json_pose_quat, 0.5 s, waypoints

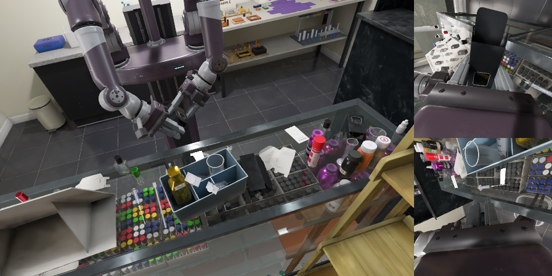R 510 1 179, 7 66 -75, 11 -75 -65, 14. L 409 17 173, 15 -74 -65, 8 67 -74, 55. Base. Camera 1073 14 682, -70 10 -70, 24 96 -11
{"right": {"position": [0.510, 0.001, 0.179], "rotation": [0.349, -0.935, -0.042, -0.051], "gripper": 0.014}, "left": {"position": [0.409, 0.017, 0.173], "rotation": [0.085, 0.003, 0.909, -0.407], "gripper": 0.055}, "base": [0.000, 0.000, 0.000]}

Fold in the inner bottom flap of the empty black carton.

{"right": {"position": [0.480, 0.015, 0.162], "rotation": [0.347, -0.932, -0.077, -0.062]}, "left": {"position": [0.409, 0.018, 0.173], "gripper": 0.051}}
